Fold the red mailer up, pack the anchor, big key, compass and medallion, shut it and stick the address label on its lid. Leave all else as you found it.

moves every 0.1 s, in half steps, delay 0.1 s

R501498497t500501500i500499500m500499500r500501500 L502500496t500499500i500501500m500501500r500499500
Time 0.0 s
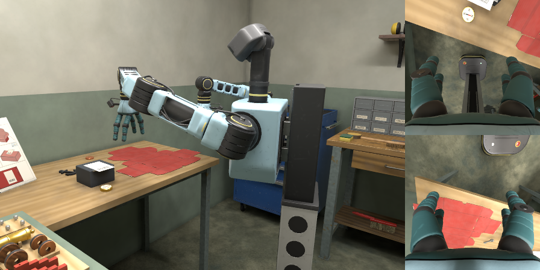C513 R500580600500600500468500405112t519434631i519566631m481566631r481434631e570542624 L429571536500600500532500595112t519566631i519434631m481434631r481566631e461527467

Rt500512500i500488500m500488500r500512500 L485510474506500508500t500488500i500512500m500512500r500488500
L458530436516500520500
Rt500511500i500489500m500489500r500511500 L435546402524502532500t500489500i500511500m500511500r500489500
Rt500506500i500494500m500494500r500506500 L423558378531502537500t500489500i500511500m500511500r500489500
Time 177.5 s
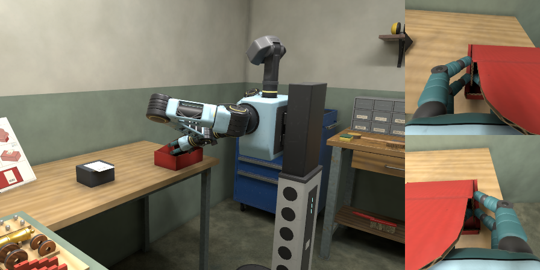C513 R491605647428546552560503580002t519492630i519510631m481511632r481493631e569548677 L463605608428545552557496582002t519509630i519491630m481489631r481508630e461544527

Rt500483501i500520499m500519499r500481500 Lt500525500i500476500m500474498r500525500
R502498499t500486501i500516500m500515499 Lt500526500i500474500m500473499r500527500
Rt500492501i500509500m500508500r500490500 Lt500517500i500481500m500482500
Ri500502500m500501500r500495500 Lm500493500
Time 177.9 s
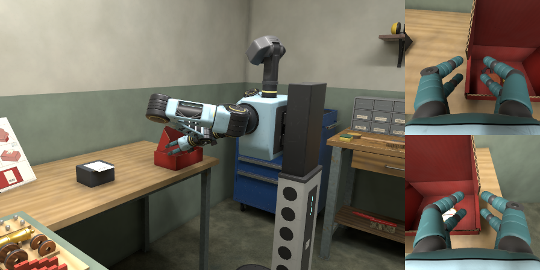C513 R491605647428546552560503580032t519477631i519525631m481526631r481478631e569548677 L462605608428545552557496582042t519530631i519472631m481469631r481528631e461544527

hold
Rt500499500
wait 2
R503498498
R505496497499500498500 L505496497498500497500
R511494495495500493500 L509494492495500493500
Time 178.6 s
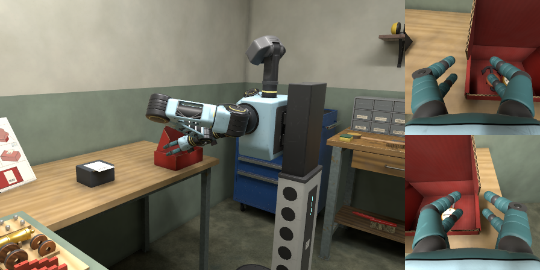C513 R491605647428546552560503580038t519473631i519527631m481527631r481473631e568548677 L463605608428545552557496582059t519537631i519462631m481462631r481538631e461544527

R520486491490500485500 L516486484490500485500
R531478486483500475500 L525480476481500476500
R545468491475500464500 L525468459473500465500
R559460501467500452500 L519460443465500453500
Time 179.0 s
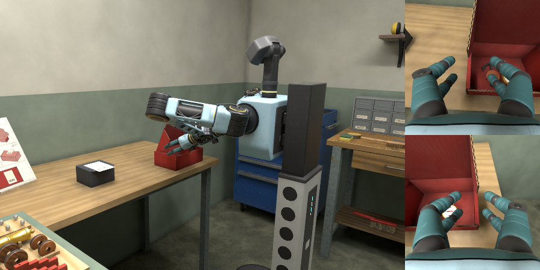C513 R494603646432555549560502580038t519473631i519527631m481527631r481473631e572545678 L465603606432554549557497582059t519537631i519462631m481462631r481538631e461540522

R571450526462500441500 L498450423457502445500
R582438553456498433500 L474444406451504436500
R573424567455496434500 L449440411454506437500
R551406567456496440500 L429444435460506442500
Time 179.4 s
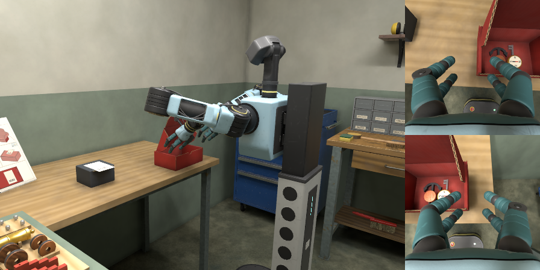C513 R506596650454581536560499580038t519473631i519527631m481527631r481473631e589539682 L464596593452581533557500582059t519537631i519462631m481462631r481538631e464535503

R514388551463496450500e516456491 L408452479471504454500e508484490
R477370533470498460500e464446479 L389462523480502468500
R447360515477498470500e427438468 L381472553486500480500
R432358501481500476500e406438455 L381478567492500488500
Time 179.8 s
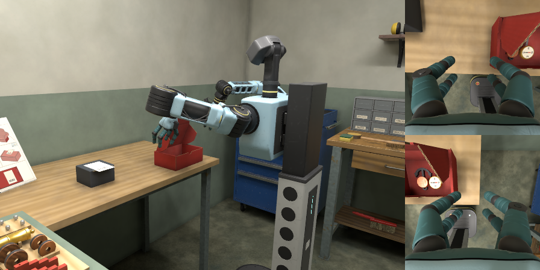C513 R509582658475595519559499581038t519473631i519527631m481527631r481473631e591534681 L452590589473594520559500581059t519537631i519462631m481462631r481538631e465534502

R424376477486500480500 L396482564495500493500
R417404453489500484500 L420484553498500497500
R408436423492500488500 L447490536
R401468398494500492500 L471494518
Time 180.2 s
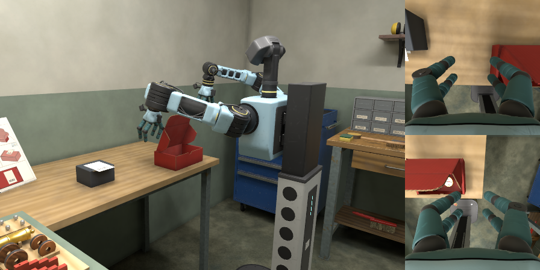C513 R498562656488599509559500581038t519473631i519527631m481527631r481473631e576525674 L435587599480597516559499581059t519537631i519462631m481462631r481538631e463532516

R397488382495500493500
R395498373497500495500
R416502395
R448504431 L503500501500500500500
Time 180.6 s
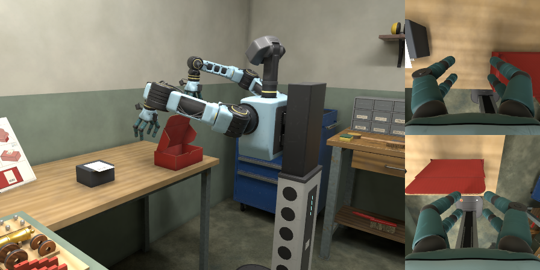C513 R479557637494600505558500581038t519473631i519527631m481527631r481473631e552522655 L431586602479597516559499581059t519537631i519462631m481462631r481538631e463532519

hold
hold
hold
R503500501
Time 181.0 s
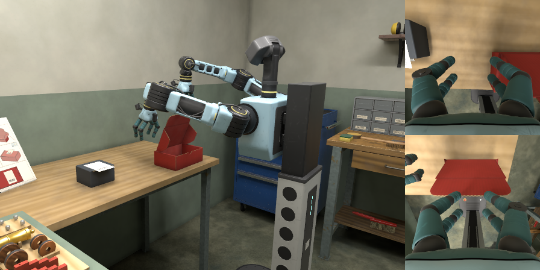C513 R475558631493600505559500581038t519473631i519527631m481527631r481473631e549522651 L431586602480597516559499581059t519537631i519462631m481462631r481538631e463533519

R502506499
R501534497 L500500500
R509564492 L497500509501500502500
R537586472500502500500 L485506527503500505500
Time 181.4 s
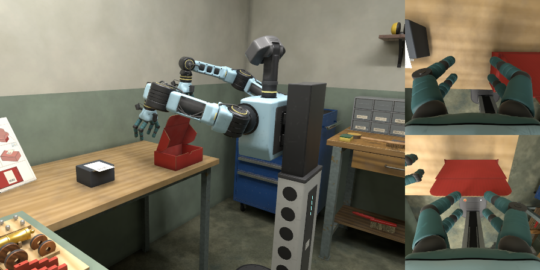C513 R474559631493600505559500581038t519473631i519527631m481527631r481473631e549523652 L431587602480597516559499581059t519537631i519462631m481462631r481538631e463533519

R569592452e529518548 L476514550506500508500
R592600436e535516551 L481528574510500515500
R599608432e531518544 L495542595515500521500
R592620439 L515558616518500526500
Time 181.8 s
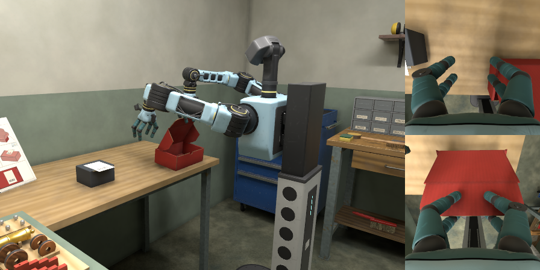C513 R483575624492600506559500580038t519473631i519527631m481527631r481473631e554526660 L428589610475595519559499581059t519537631i519462631m481462631r481538631e463534527

R577624449 L528568629522500531500
R560628461 L538576636524502535500
R546624471 L545576629527502535500
R531606478498498497500 L552570590528502537500
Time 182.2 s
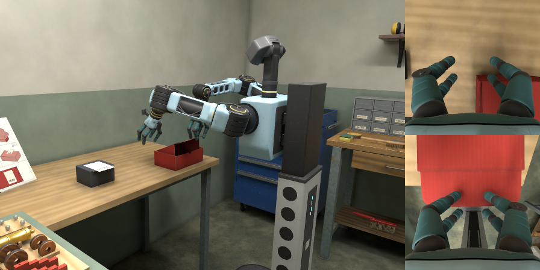C513 R494593616493600506559500580038t519473631i519527631m481527631r481473631e555530663 L430598627463589527558500581059t519537631i519462631m481462631r481538631e464537538

R521582485497498495500 L559560547527502535500
R513550491 L548540513520502525500e502506511
Le502500506
hold
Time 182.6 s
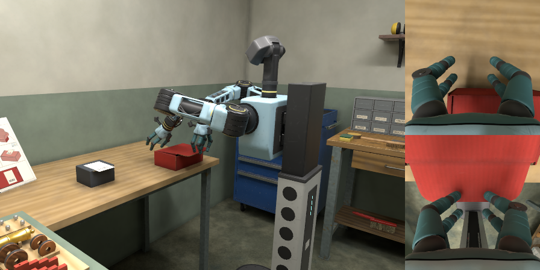C513 R498607613495600504559500581038t519473631i519527631m481527631r481473631e553536664 L438608638448576538559500581059t519537631i519462631m481462631r481538631e466540545

hold
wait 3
R500500500
R498500501
hold
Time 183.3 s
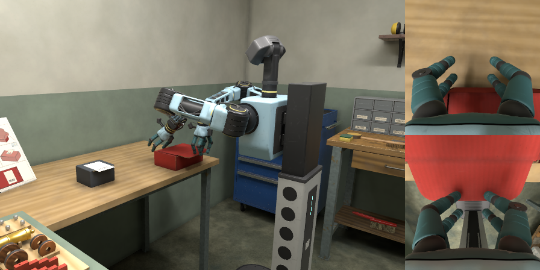C513 R498608613495600504559500581038t519473631i519527631m481527631r481473631e553537664 L439609638446574540559500581059t519537631i519462631m481462631r481538631e466540545

hold
hold
hold
L506502498
R502502499 L511506498
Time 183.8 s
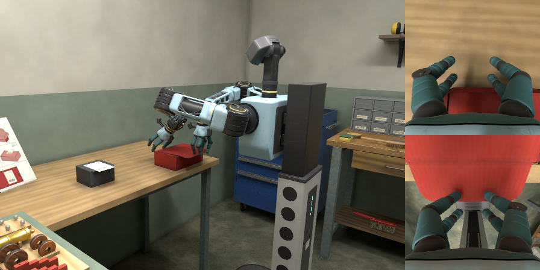C513 R498608613495600504559500581038t519473631i519527631m481527631r481473631e553537664 L439609638446574540559500581059t519537631i519462631m481462631r481538631e466540545

R501514502499500498500 L512508496
R502530503498500497500 L511506498
R504546502497500495500 L508504497
R507556500
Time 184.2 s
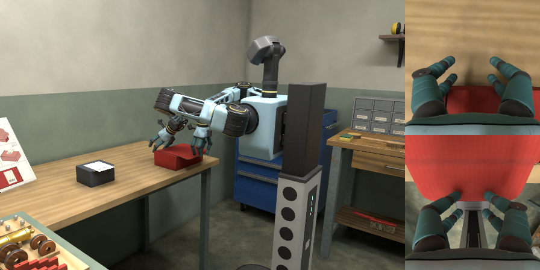C513 R498611614496600503559500581038t519473631i519527631m481527631r481473631e553538664 L440610638446574540559500581059t519537631i519462631m481462631r481538631e466540545

R511560498498502497500
R514558495
R513552494i500500501
R511546495
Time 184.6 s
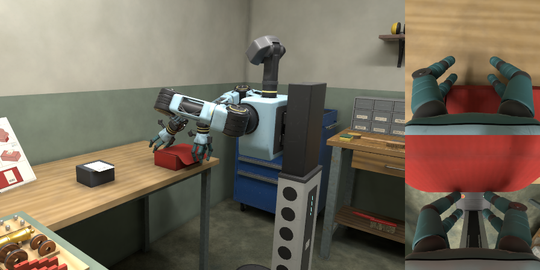C513 R499619613497600502559500581038t519473631i519527631m481527631r481473631e552542665 L441611638446574540559500581059t519537631i519462631m481462631r481538631e466540545

R507530495
R503516498 Lt500501501r500501501
hold
hold
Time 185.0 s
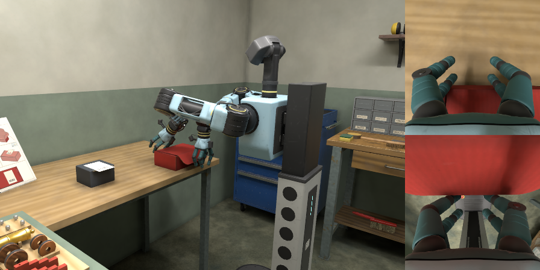C513 R500624613497600502559500580038t519473631i519527631m481527631r481473631e551545664 L441611638446574540559500581059t519538631i519462631m481462631r481538631e466540545

hold
R492494506
R482486512 L500498500499500498500
R473476521t500499500 L500500500495500493500
R467470525 L500502500492500488500
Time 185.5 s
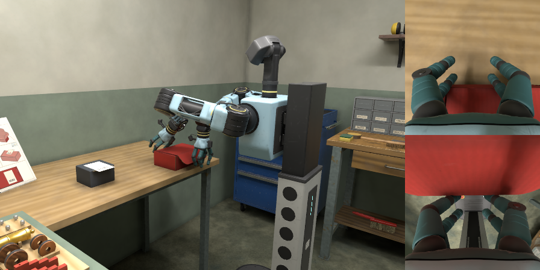C513 R499623613498600502559500581038t518473631i519527632m481527631r481473631e551545664 L440610638446575540559500581060t519538631i519462631m481462631r481538632e466540545

R463462528 L503506501488500482500r500500499
R464458525i500500499 L503506501484500477500
R469452522e498480494 L503508501481502472500
R474450518e501474494 L503508501480502470500m500500501
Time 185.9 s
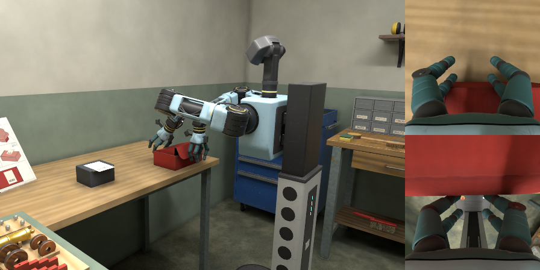C513 R493618617498600502559500581038t518473631i519527631m481527631r481473631e551544664 L440611638454582534559499581060t519538631i519462631m481462631r481538631e466541547

R479450515e501476494 L503508501480502470500
R482454512 L503506501482502474500
R479464515 L504504499486502480500r500501500
R478476518t501500500
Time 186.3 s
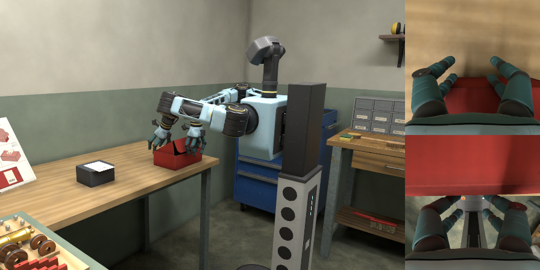C513 R490610620498600502559500581038t518473631i519527631m481527631r481473631e552539664 L440613638468592524559499581060t519538631i519462631m481462632r481537631e468544551

R476488519
R477494516
R484498511i500500501 Lm500500499
hold
